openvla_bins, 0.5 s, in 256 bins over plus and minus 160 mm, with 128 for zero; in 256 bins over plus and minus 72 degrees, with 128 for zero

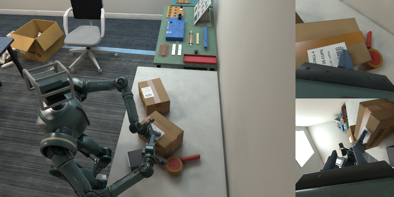R 32 241 1383, 19 -57 80, 4 82 57, 50. L 72 238 1594, 70 30 64, 30 69 -65, 0. Base. Camera 1496, -4 -68 -73

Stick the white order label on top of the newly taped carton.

128 128 128 128 128 128 116 125 113 111 128 129 127 93 128 128 128
